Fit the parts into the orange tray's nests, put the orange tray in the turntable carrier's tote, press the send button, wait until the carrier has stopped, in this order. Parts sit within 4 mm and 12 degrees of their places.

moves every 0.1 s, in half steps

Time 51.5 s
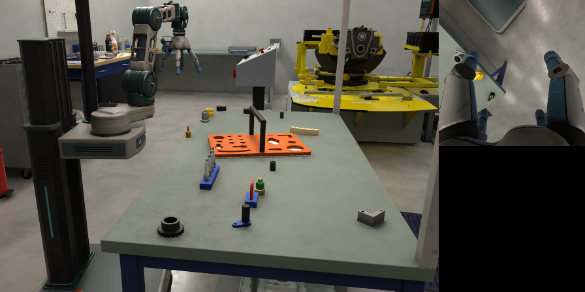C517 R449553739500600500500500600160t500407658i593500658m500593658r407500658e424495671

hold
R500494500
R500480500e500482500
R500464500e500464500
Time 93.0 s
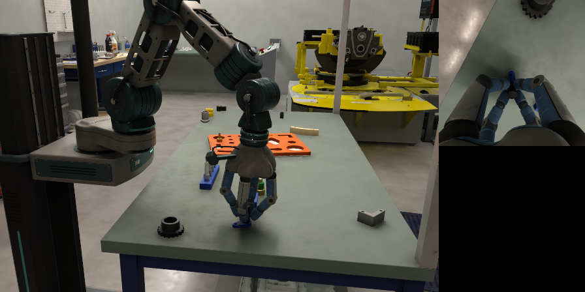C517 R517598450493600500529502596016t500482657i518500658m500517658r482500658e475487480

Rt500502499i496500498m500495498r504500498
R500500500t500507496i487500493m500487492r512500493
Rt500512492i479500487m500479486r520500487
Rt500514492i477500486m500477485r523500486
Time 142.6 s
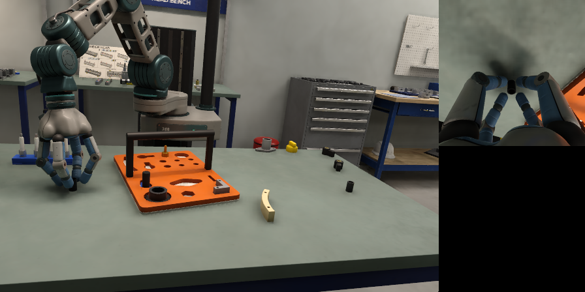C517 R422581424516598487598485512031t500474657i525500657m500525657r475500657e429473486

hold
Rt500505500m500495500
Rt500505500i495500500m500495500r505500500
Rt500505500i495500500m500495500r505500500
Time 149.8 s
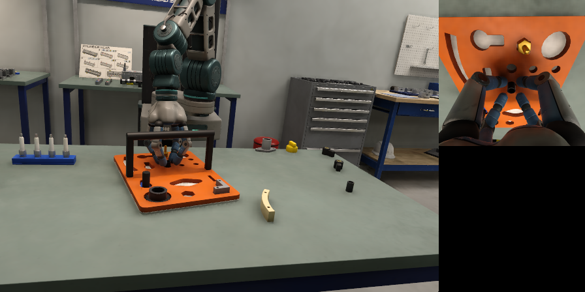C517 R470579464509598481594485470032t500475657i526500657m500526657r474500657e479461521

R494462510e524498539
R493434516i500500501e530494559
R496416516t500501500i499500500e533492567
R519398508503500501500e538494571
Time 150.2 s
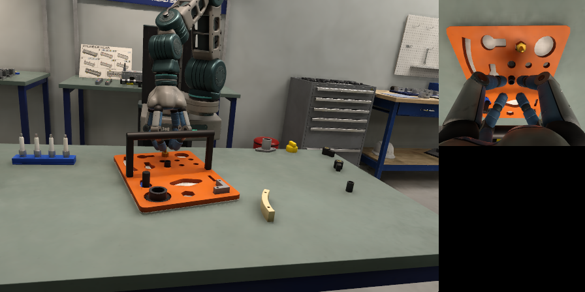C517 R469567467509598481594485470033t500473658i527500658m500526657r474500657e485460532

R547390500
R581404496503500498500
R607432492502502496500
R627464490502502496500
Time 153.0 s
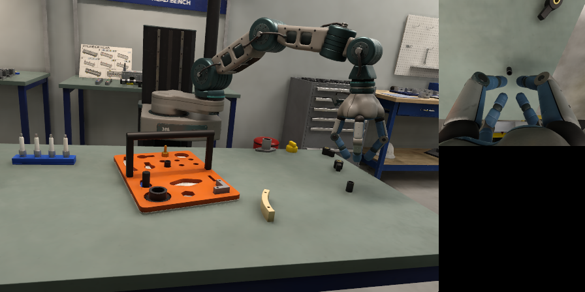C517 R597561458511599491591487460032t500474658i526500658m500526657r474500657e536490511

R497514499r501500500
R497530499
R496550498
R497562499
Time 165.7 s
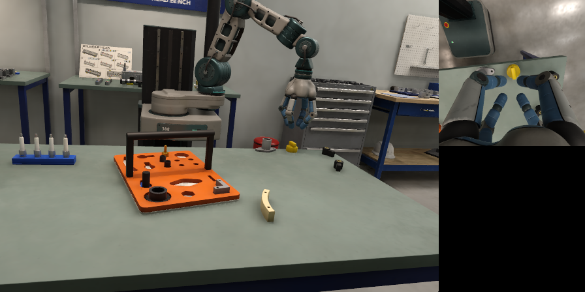C517 R573562540500600500580500440036t500472657i527500658m500527657r473500657e514463567

R506562515500472500500
R504566511500480500500
R501562506500490500500
R499550503
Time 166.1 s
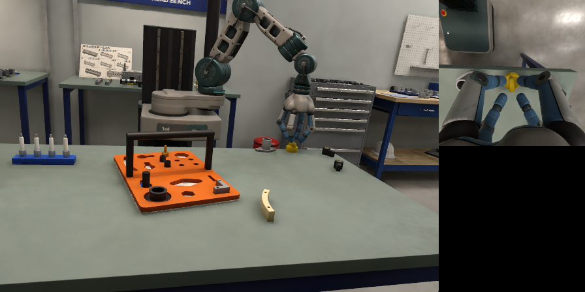C517 R573576542499600500587500451036t500472657i527500658m500527657r473500657e521466565

R498536501
R500520500
hold
hold
hold
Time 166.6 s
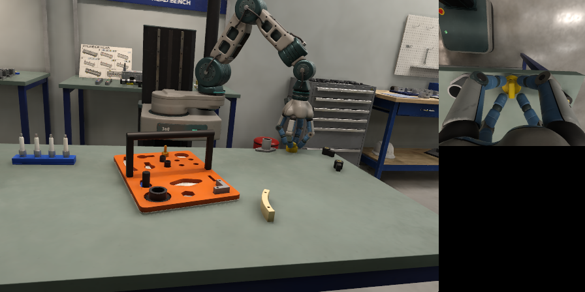C517 R573579542500600500587500451036t500472657i527500658m500527657r473500657e523467564

hold
Rt500505500i495500500m500495500r504500500
hold
Rt500505500i495500500r504500500
Rt500505500i495500500m500495500r504500500
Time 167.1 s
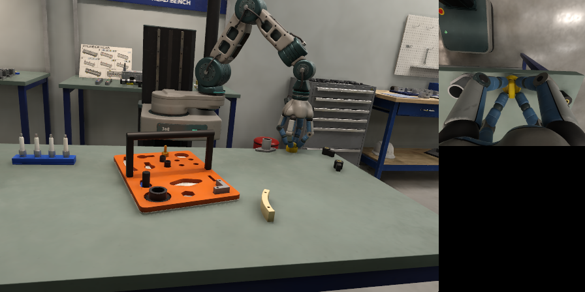C517 R573579542500600500587500451028t500476657i524500658m500524657r476500657e523467564

Rt500505500i495500500m500495500r504500500
Rt500505500i495500500r504500500
Rt500499500i500500499m500500499r502500500
Rt500506497i491500495m500492496r508500496
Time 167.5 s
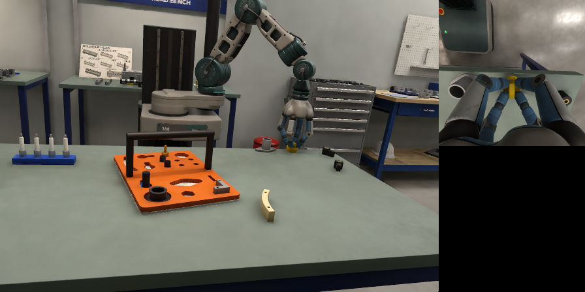C517 R573579542500600500587500451022t500480658i521500658m500521658r479500658e523467564

Rt500511494i483500491m500483491r516500492
Rt500516492i476500488m500477488r522500488
Ri478500488
Rr520500489
hold
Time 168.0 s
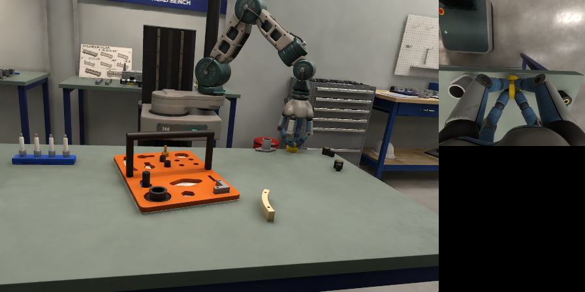C517 R573579542500600500587500451019t500481657i519500657m500519657r481500657e523467564

hold
R500482500
R499460498
R496438498
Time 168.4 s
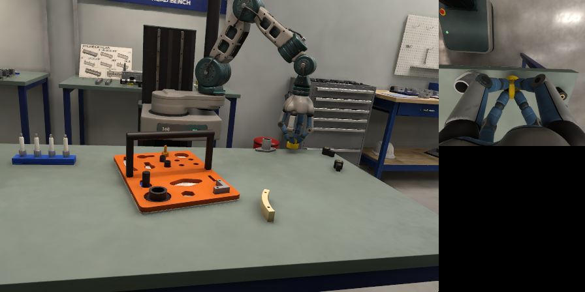C517 R573576542500600500587500451018t500481657i519500657m500519657r481500657e521466565

R491428496500498500500
R467444485
R441468468501496502500
R415484451501496502500
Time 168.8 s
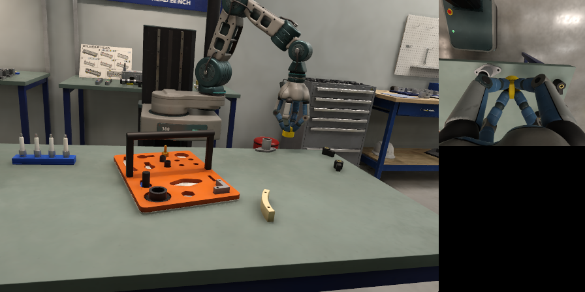C517 R567564539500600500588500452018t500481657i519500657m500519657r481500657e511462567

R401490443500494500500e442486509
R393492443500494500500
R392492444499494503500
R391494439499494503500
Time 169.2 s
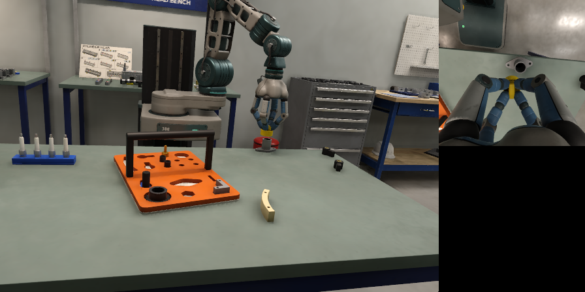C517 R546562527501600500590499456018t500481657i519500657m500519657r481500657e499460568

R391494439501494502500
R392494441501494502500e480500510
R392494441499494503500e496502509
R393492443499494503500e503500501
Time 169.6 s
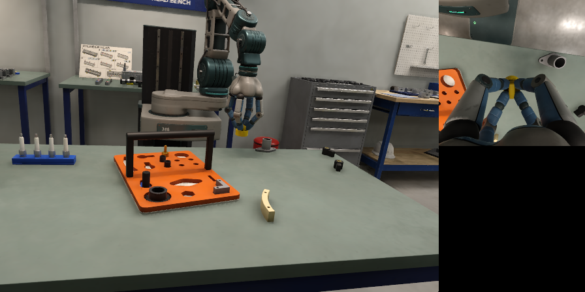C517 R520561513501600500592499461018t500481657i519500657m500519657r481500657e495460570

R392492441499494503500e506498487
R391494439499494503500
R391494439499494503500
R392492441499494503500
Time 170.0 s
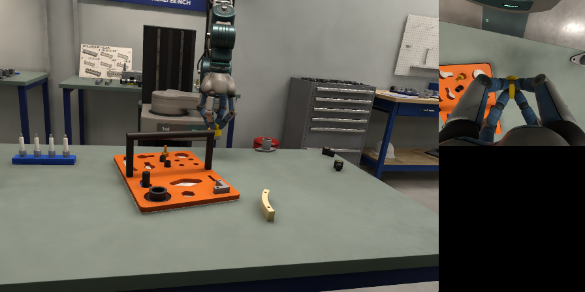C517 R498559501500600500594500465018t500481657i519500657m500518657r481500657e496459566

R392494441500494500500
R403502446500494500500
R417514454499494503500
R445536470
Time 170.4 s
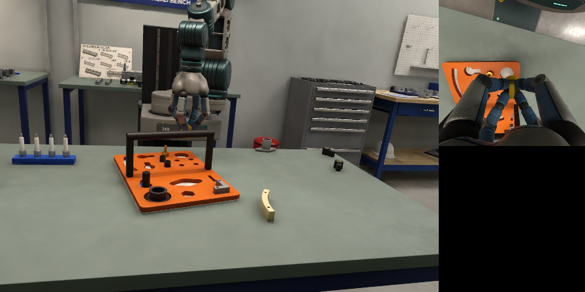C517 R479561491500600500595500469018t500481657i519500657m500518657r481500657e495459553

R473556486
R492556495
R499542498
R500522500
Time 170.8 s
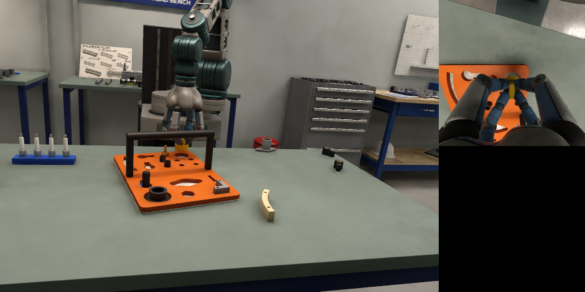C517 R477571490500600500595500469018t500481657i519500657m500518657r481500657e492460543

R501508502
hold
hold
hold
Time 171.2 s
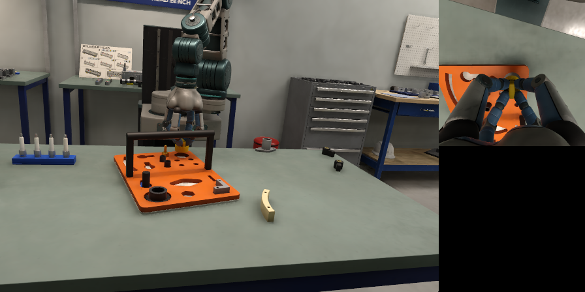C517 R477572490499600500595500469018t500481657i519500657m500518657r481500657e492460543

R501512502499500498500i479499488m501480489r520499488
R502522503498500497500
R501520502
R500512500i479499488m501480489r519499489
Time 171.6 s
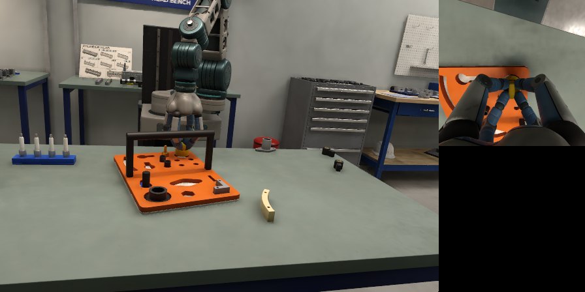C517 R477575490501600499595499469018t500481657i519500657m500519657r481500656e491460541

R500506500
R502506499
R502512499
R500516500
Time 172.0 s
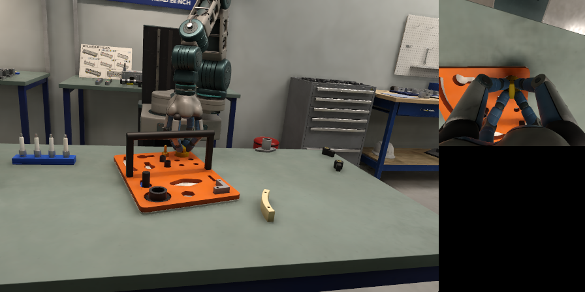C517 R477577490501600499595499469018t500481657i519500657m500519657r481500656e491460540

R498512501i479499488m501480489r519499489
Ri479499488m501480489r519499489
Ri479499488m501480489r519499489
Ri479499488m501480489r519499489
Ri479499488m501480489r519499489
Ri479499488m501480489r519499489
Ri479499488m501480489r519499489
Rt500507497i489499495m501490495r510499495
Rt500499500i499500500m500500501r499500500
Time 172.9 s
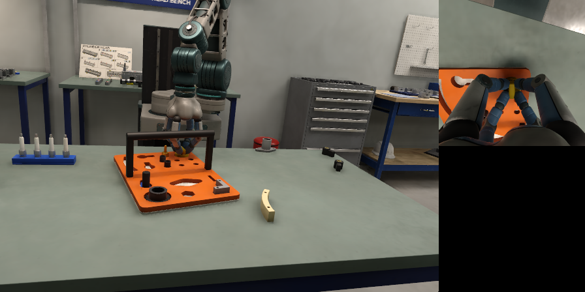C517 R477578490501600499595499469018t500481657i519500657m500519657r481500656e491460538

Rt500498500i502500500m500502500r498500500
Rt500496500i504500500m500504500r496500500
Rt500493500i508500500m500507500r493500500
Rt500492500i508500500m500508500r492500500
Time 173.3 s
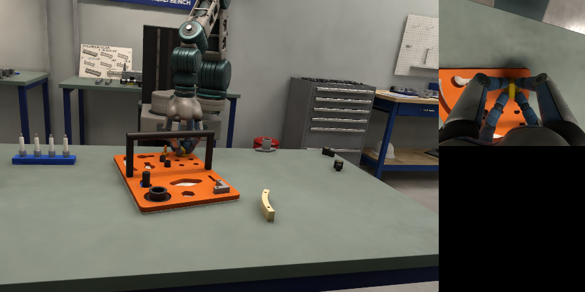C517 R477578490501600499595499469027t500477657i523500657m500522657r477500657e491460538

Rr494500501
Rt500498500i502500500m500503500r498500501
hold
hold
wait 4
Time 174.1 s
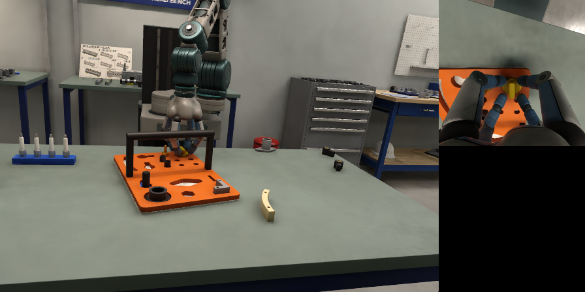C517 R477578490501600499595499469037t500472657i528500657m500528657r472500658e491460538

R500482500t500497500i504500500m500503500r496500500
R500464500
R500446500i503500500r497500500
R500440500e508502549
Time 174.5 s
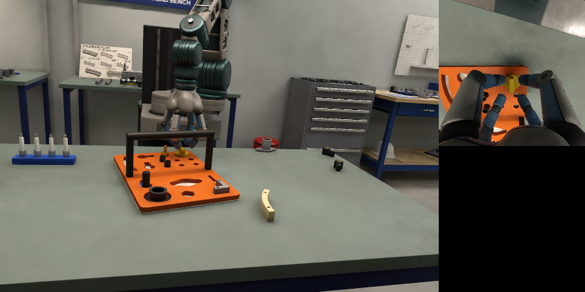C517 R477572490501600499595499469042t500469657i531500657m500531657r469500658e492460544

R503448501500502500500e504502542
R508464505502506499500e505502532
R527478519502518499500e510496532
R547490532502532499500e511498542
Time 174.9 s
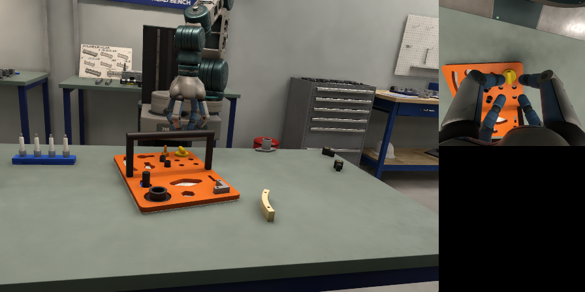C517 R478563491501600499594499466043t500469657i531500657m500531657r469500658e494460552

R560496541502542499500e510500552
R567496546500548500500e510500555
R571494548500548500500e505498555
R570494547502548499500e502496550
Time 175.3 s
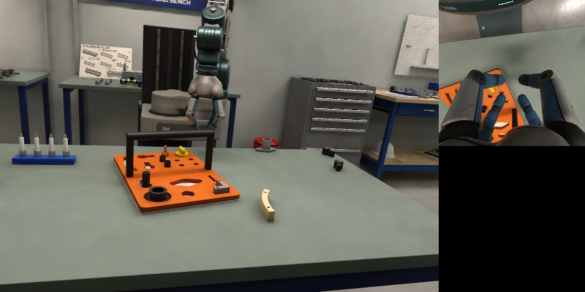C517 R493562501500600499576499435043t500469657i531500657m500531657r469500658e496460564

R569494545502550499500e498498543
R568496548502550499500e494498541
R570496547499548498500e492500537
R570496547501548497500e493500532
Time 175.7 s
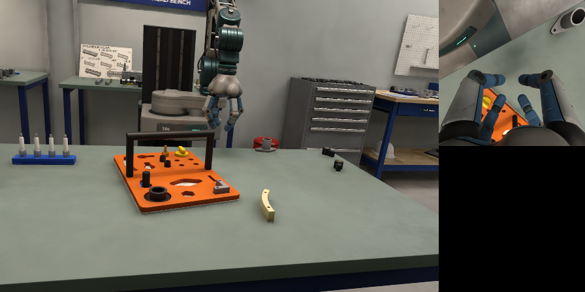C517 R508561511500600499549499413043t500469657i531500657m500531657r469500658e495459572

R571494548502550499500
R569494550502550499500
R569494545500550500500
R569494545501548497500
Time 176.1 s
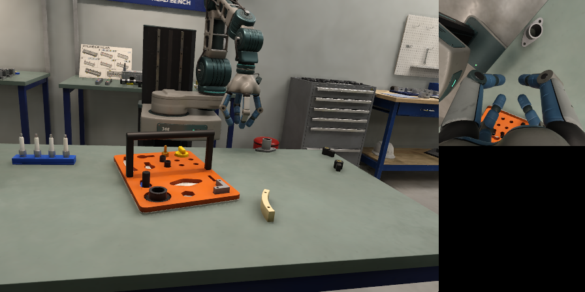C517 R523560521499600499515500401043t500469657i531500657m500531657r469500658e494459577

R570494547501548497500
R570496547502548499500
R500500500500500500500
hold
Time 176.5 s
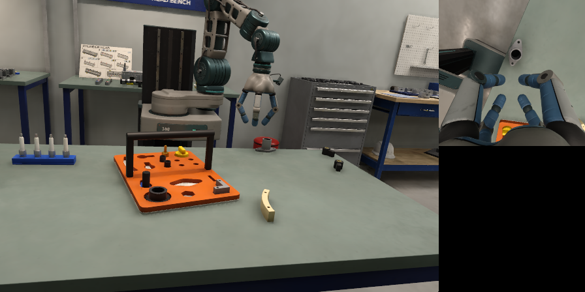C517 R533559528499600499492499400043t500469657i531500657m500531657r469500658e494459578

hold
hold
hold
hold
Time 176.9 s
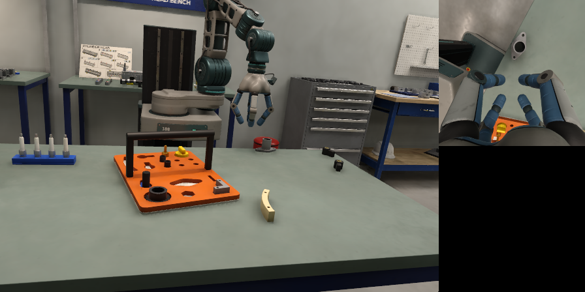C517 R530559526500600499498499400043t500469657i531500657m500531657r469500658e494459578

hold
hold
hold
R511498507500508500500
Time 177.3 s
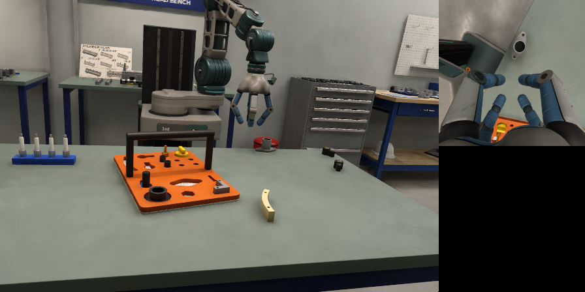C517 R530559526500600499498499400043t500469657i531500657m500531657r469500658e494459578

R524498516500516500500
R532498523500522500500
R500500500500500500500
hold
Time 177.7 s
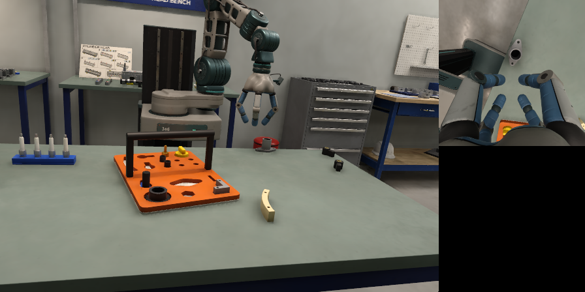C517 R534559528499600499490499401043t500469657i531500657m500531657r469500658e494459578

hold
hold
hold
hold
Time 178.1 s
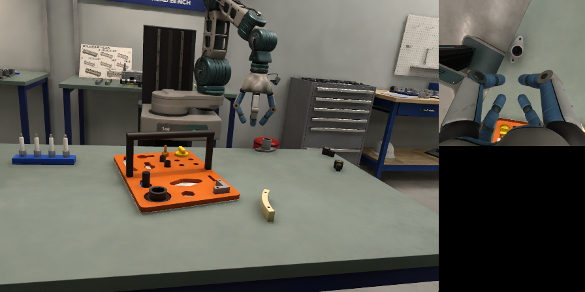C517 R533559527500600499492499400043t500469657i531500657m500531657r469500658e494459578

hold
R503500501
R506500499
R512500497500502500500
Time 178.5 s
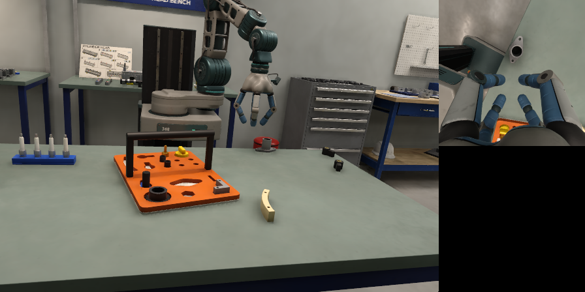C517 R533559527500600499492499400043t500469657i531500657m500531657r469500658e494459578

R517500497
R521498499500502500500
R525498499500504500500e503500482
R528500497e502500476
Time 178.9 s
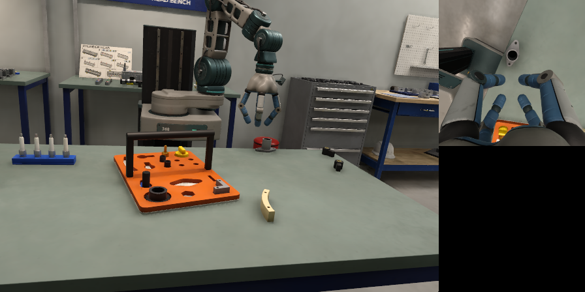C517 R537559527499600499490499400043t500469657i531500657m500531657r469500658e496459575

R529502494502504499500e504500472
R531500498502504499500e507498473
R532498499499506498500e503498470
R531500498499506498500e502500468
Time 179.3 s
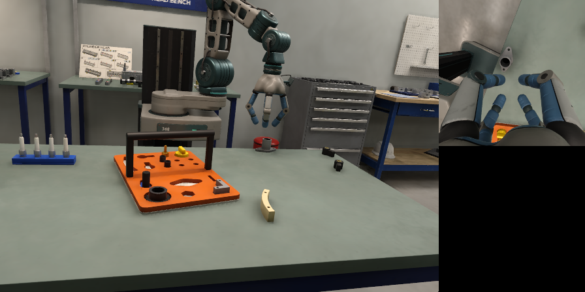C517 R544559526499600499487499401043t500469657i531500657m500531657r469500658e497459569

R531500498502506499500e502500464
R530500499502506499500e501500462
R528498500502506499500e498500462
R522500501502506499500e494500459
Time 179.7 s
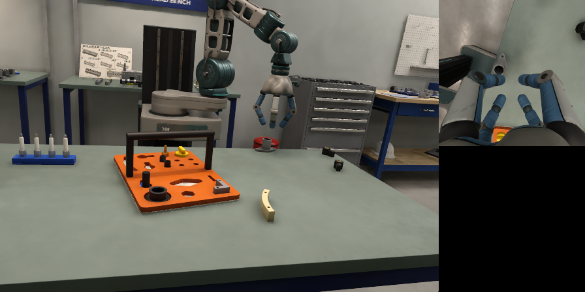C517 R550559526499600500482500402043t500469657i531500657m500531657r469500658e497459561

R520500502499506498500e491498458
R515500502499506498500e489498458
R510498506502506499500e488500456
R507498508502506499500e486500457
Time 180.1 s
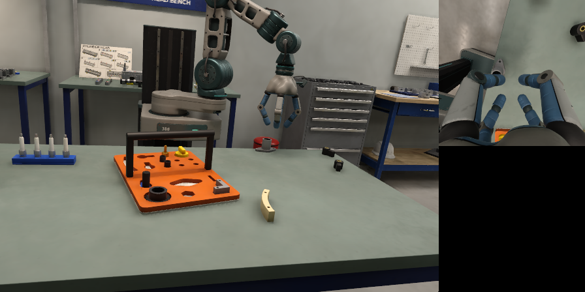C517 R554559527500600499478499402043t500469657i531500657m500531657r469500658e495459552

R502498508502506499500e483500459
R498500508502506499500e481500460
R493500509502508499500e479500461
R490500511e477500462
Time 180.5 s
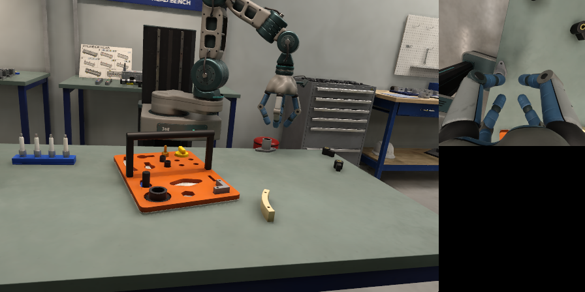C517 R554559528500600500473500404043t500469657i531500657m500531657r469500658e492459544

R487498513500506500500e477500465
R484498512500506500500e478500467
R482500513502506499500e477500469
R480500514503504501500e479500473
